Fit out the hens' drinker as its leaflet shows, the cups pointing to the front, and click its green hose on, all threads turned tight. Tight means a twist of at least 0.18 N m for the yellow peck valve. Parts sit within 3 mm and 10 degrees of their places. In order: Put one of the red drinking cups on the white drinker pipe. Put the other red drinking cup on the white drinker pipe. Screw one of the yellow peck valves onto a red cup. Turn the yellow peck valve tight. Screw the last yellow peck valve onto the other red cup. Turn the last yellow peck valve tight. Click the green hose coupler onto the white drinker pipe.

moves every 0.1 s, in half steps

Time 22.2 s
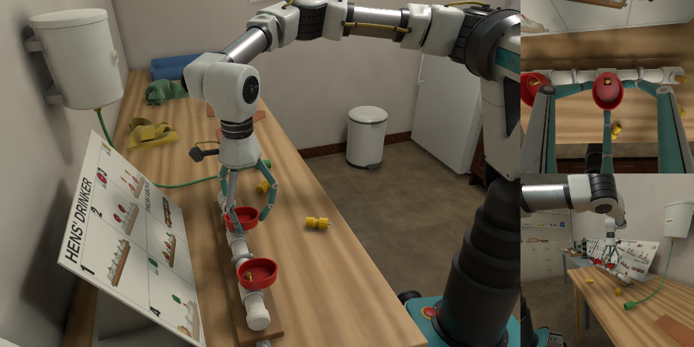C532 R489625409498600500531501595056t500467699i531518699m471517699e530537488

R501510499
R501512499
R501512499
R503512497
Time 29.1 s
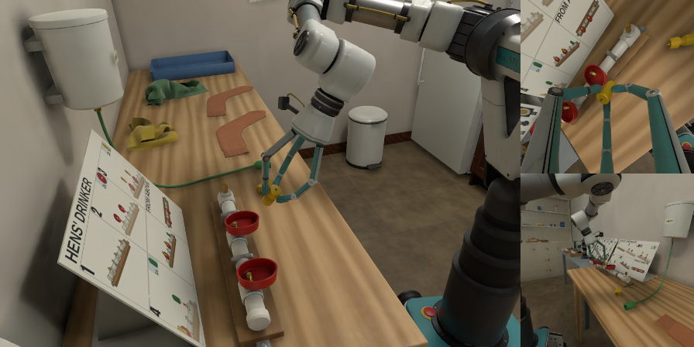C532 R504612414450586490582550528023t500481698i514508698m483509698e537530507

R415472475423594470500
R419484477431590469500
R425494477439582469500t499513496i492493497e499552517
R436510480452566474500
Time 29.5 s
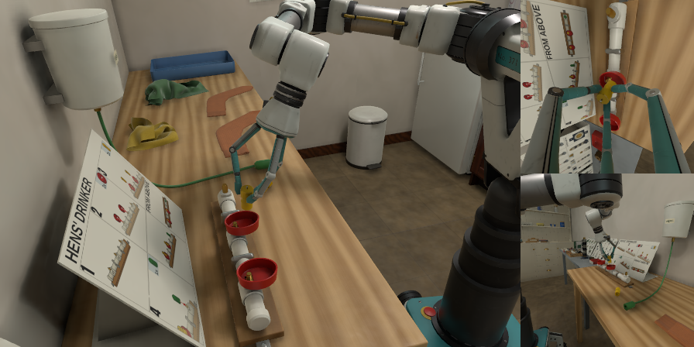C532 R491610410458588479588534467023t500481698i514508698m483509698e537539512

R447524484463552480500
R465530489477532486500t499510497i496495498m512488495
R482528492t499508498i499497499m509490496
R495516494t499509497
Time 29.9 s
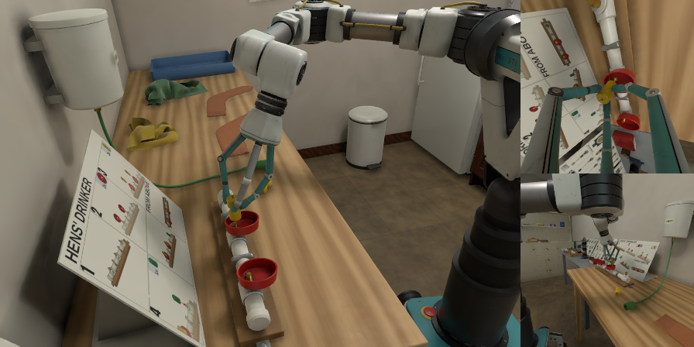C532 R485615408461589474583521448023t500481698i514508698m484509698e536545512

R500508497499502501500t499509497i499497499
Rt499509497
hold
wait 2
R501500499501496501500
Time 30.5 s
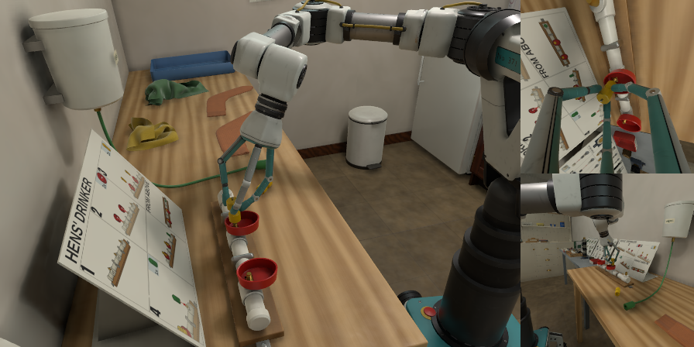C532 R485615408461588474582521447023t500481698i515507698m484509698e536546512

R500502497503492503500
R500506497
R501508499
R501510499
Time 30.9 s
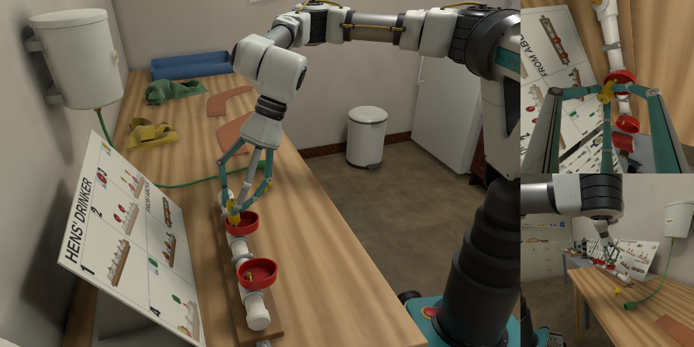C532 R484616408461588474584523450023t500481698i515507698m484509698e536546512

R501510499
R501510499
R503510497
R503510497
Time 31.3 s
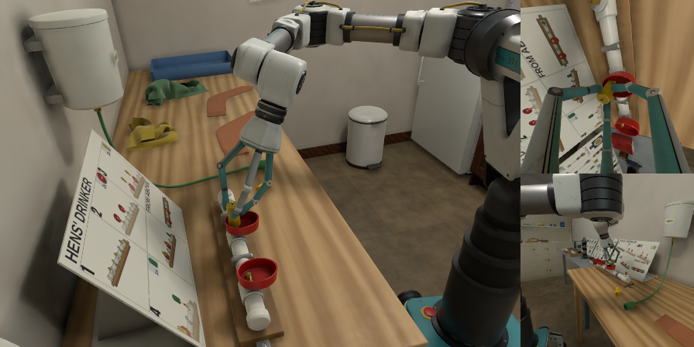C532 R484618408461588474584523450023t500481698i515507698m484509698e536547513

R503510497t499509498i497499499m509489496
R503510497
R501510499
hold
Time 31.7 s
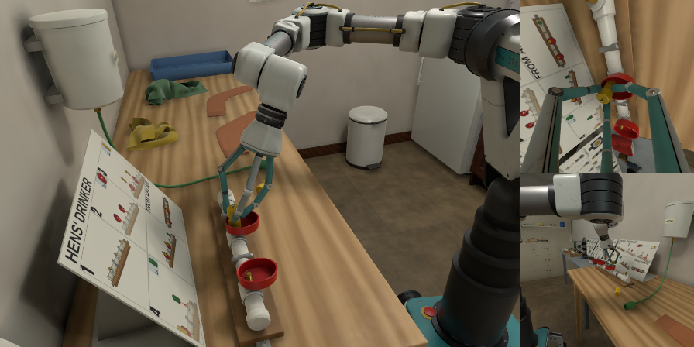C532 R484620408461588474584523450023t500481698i514507698m483509698e536548512

Rt499510497m510489495
R501498499t499512496i495497498m513487494
Rt499513496i493496498m514486494
Rt499513496i494496498
Rt499512496
Rt499512496i494497498
hold
Rt499511497i495497499m513487494
Rt500505499i498499500m506494498
R503498497500502500500t500499500i501500500m499500500
R503498497499504499500t500499500i501501500m499500500
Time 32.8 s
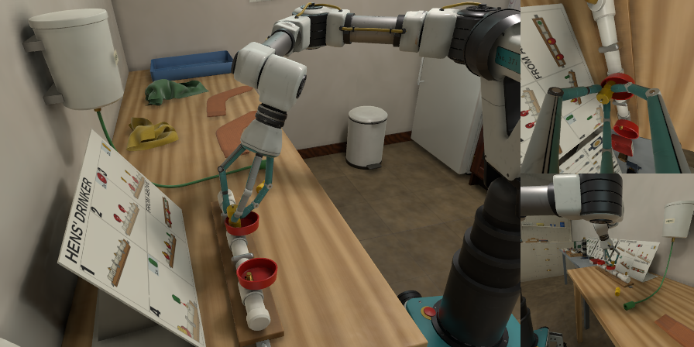C532 R484620408461588474584523450024t500481698i514507698m483509699e536548512

Rt500498500i502501500m499501500
R501498499499504499500t500498500i503502500m498501500
Rt500497500i504502500m497502500
R500496497506496495500t500495500i507504500m495503500
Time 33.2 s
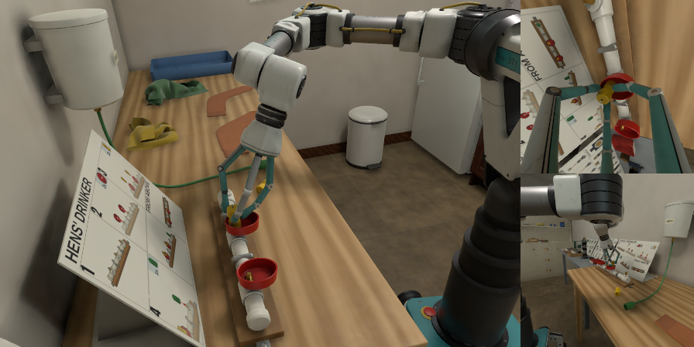C532 R484620408461588474583522448030t500477698i517509698m480511699e536549512

R497492494516488488500t500496501i506504501
R492488491531472477500t500497501i504504501m497502501
R489484488541454468500i502502501
R492484488545426472500
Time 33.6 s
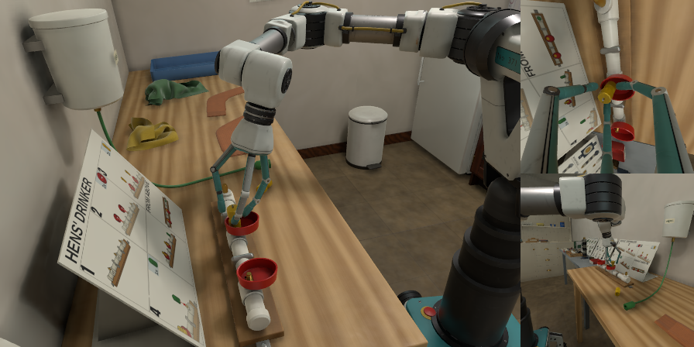C532 R484620408473595483591519462042t500473699i523513699m476514699e533546504

R496488490540400485500
R500490494533378497500t500499500
R500494497525366504500
R500494497522362507500
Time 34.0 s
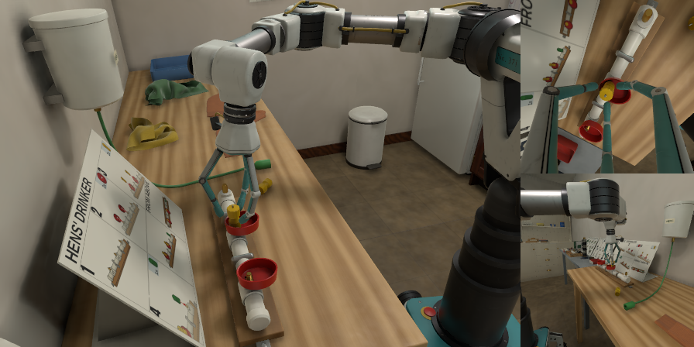C532 R484618408487599491596515525043t500472699i524513699m476514700e530545495

R500496497521360505500
R500496497520360504500
R500498497520360504500
R500498497517360504500
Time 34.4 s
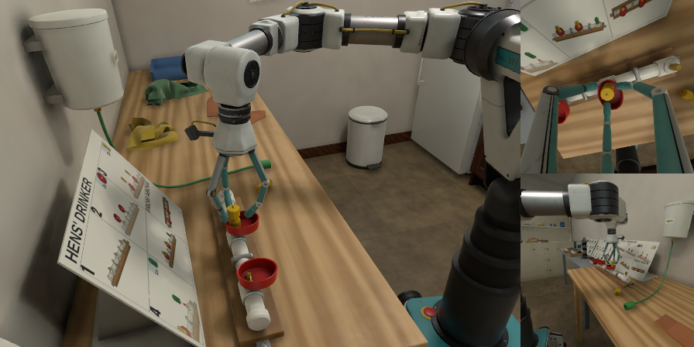C532 R484618408491599493550510586043t500472699i524513699m476514700e530545493

R500498497515360502500
R500496497514360501500
R500496497513360499500e497498481
R500496497513358499500
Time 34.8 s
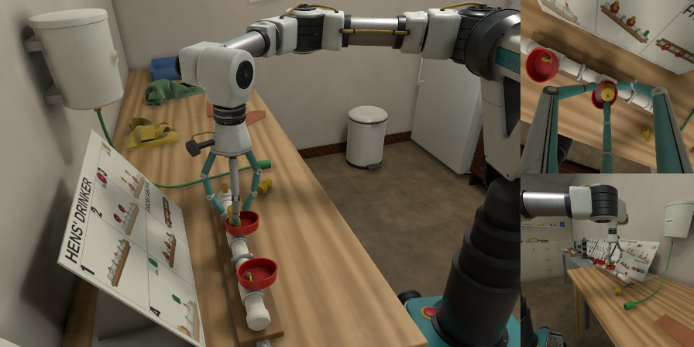C532 R484618408494600496474503597043t500472699i524513699m476514700e529545490

R500496497511358498500
R500496497509360498500
R502496496507362496500i499500500m501500500
R500498497507380496500t500506500i494497500m506497500
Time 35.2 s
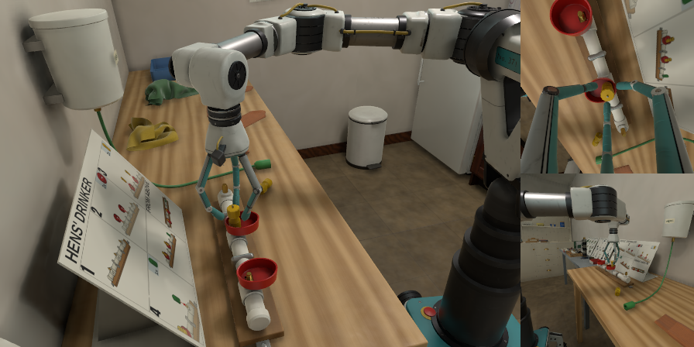C532 R484618408498600498413499550043t500472699i524513699m476514700e529545487

R500498497504406496500t500511500i490495500m510494500
R501498499503440497500t500511500i496498500m505497500
R503498497501468499500t500503499i495497498m506497498
Rt500506498i490493497m512494496
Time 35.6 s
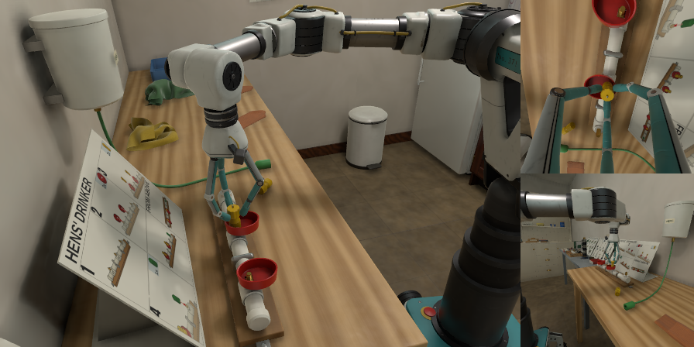C532 R484618408500600500400500510025t500482699i516510699m483510699e528546485

Ri490494497
Rt500507498i489494497m512494496
Rt500507498m512494496
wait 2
R503496497500536500500
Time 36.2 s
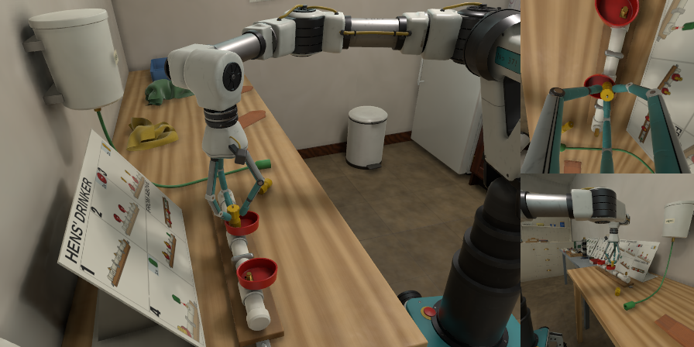C532 R484618408500600500400500508023t500483698i515509699m484508699e528546485

R503496497500584500500
R503498497500626500500
R503498497500646500500
R503498497501654501500i488494496m512493496
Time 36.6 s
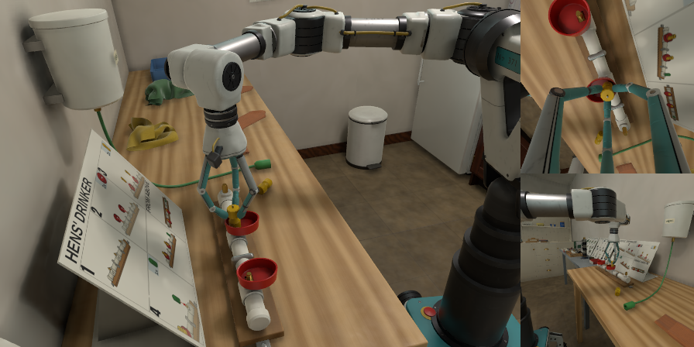C532 R484618408500600500427500568023t500483698i515509699m485509699e528546485

R501498499501658501500t500508497i486493495m514491495e500492497
R503498497501660501500t500509497i484492494m515490494
R501496499500660500500t500510497i483491494m516489494
R503498500500660500500
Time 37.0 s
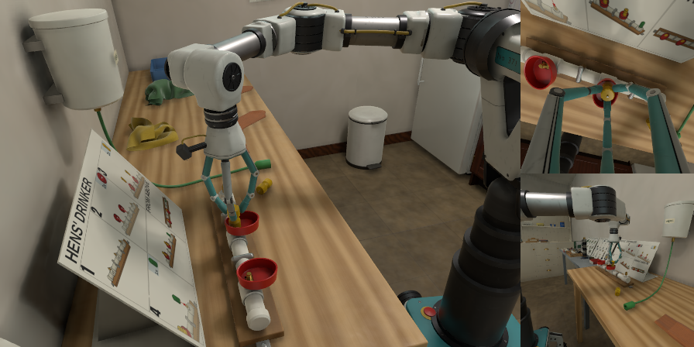C532 R484618408500600500507500600022t500483698i515509699m485509699e528544485

R503498500500660500500
R503498497501660501500m516490494
R503498497501658501500
R503498497500658500500i482493494
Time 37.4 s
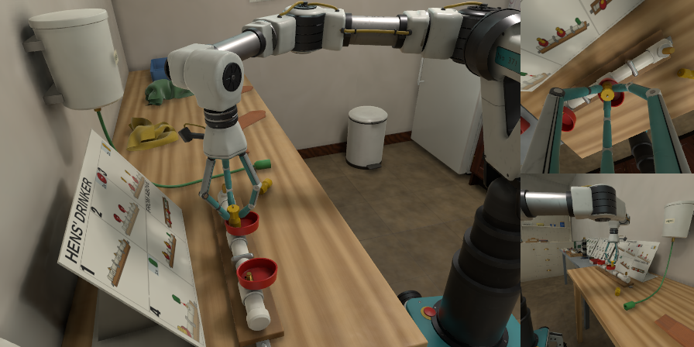C532 R484618408500600500582500558022t500483698i516508699m485508699e528544485

R503496497500658500500
R503496497500660500500
R503498497501660501500e501490499
R503498497501660501500
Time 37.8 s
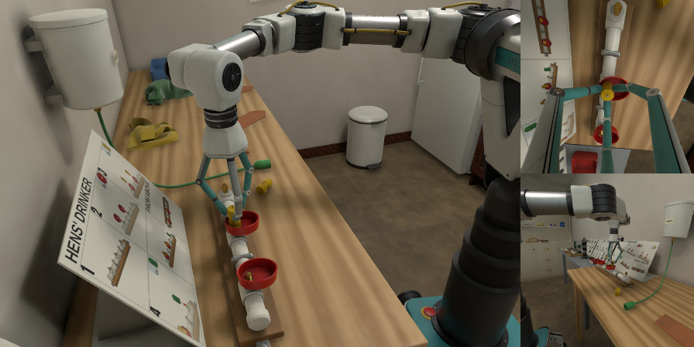C532 R484618408500600500596500473022t500483698i515508699m485508699e529543485

R504498499500660500500
R503496497500658500500
R503496497500658500500t500510497i484494494m513492495
R503498497500658500500t500505499i493497498m506496498
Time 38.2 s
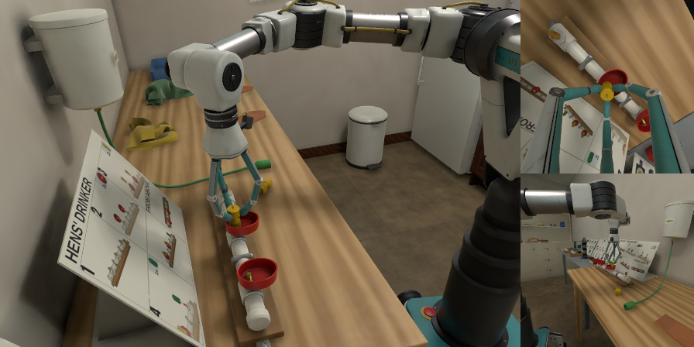C532 R484618408500600500540500408022t500482698i515508699m485508699e529541485

R503498497500656500500t500499500i501500500m500501500
R503498497500590500500i501501500m500501500
R501498499500496500500t500499500i502501500m499501500
R501498499500414500500t500499500i502502500m498500500
